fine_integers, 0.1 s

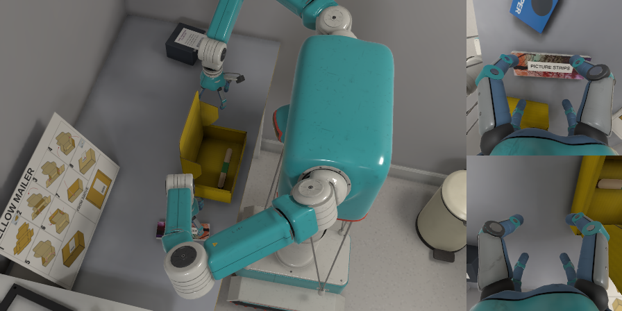R 377 -203 928, 0 0 -100, 71 71 0, 86, tips 0 -49 123, 50 0 123, 0 50 123, -50 0 123. L 375 222 873, -1 0 -100, 55 84 -1, 100, tips 0 57 123, 57 0 123, 0 -57 123, -57 0 123. Base. Camera 151 814 2283, 8 -51 -86, -98 -18 2
37706,-20272,92750,12015,29020,15,8553,0,-4927,12335,5002,0,12344,0,4966,12296,-4968,0,12337,37467,22210,87286,-8960,-30025,108,10003,0,5663,12283,5686,0,12300,0,-5680,12323,-5658,0,12323,0,0,0

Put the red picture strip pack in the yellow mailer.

37687,-20272,92756,12011,29014,20,8596,0,-4943,12334,5010,0,12337,0,4968,12290,-5018,0,12329,38665,23309,86450,-10017,-29741,-61,10016,0,5681,12280,5696,0,12276,0,-5690,12301,-5694,0,12319,-6,0,0
